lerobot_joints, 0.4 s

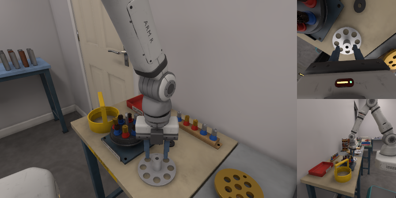R joints -14 23 131 0 25 -40, 437 97 867, 1 0 -100, 81 -58 0, 42. Torso joints 486. Base. Camera 227 -193 1243, 47 74 -47, 84 -54 -1
{"j1.pos": -14.3, "j2.pos": 23.4, "j3.pos": 131.0, "j4.pos": 0.2, "j5.pos": 25.2, "j6.pos": -40.4, "grip.pos": 39, "t1.pos": 486.3, "forward.pos": 0.0, "left.pos": 0.0, "turn_left.pos": 0.0}

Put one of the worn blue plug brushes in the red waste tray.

{"j1.pos": -22.3, "j2.pos": 14.2, "j3.pos": 129.1, "j4.pos": 0.2, "j5.pos": 36.7, "j6.pos": -43.8, "grip.pos": 29, "t1.pos": 486.2, "forward.pos": 0.0, "left.pos": 0.0, "turn_left.pos": 0.0}
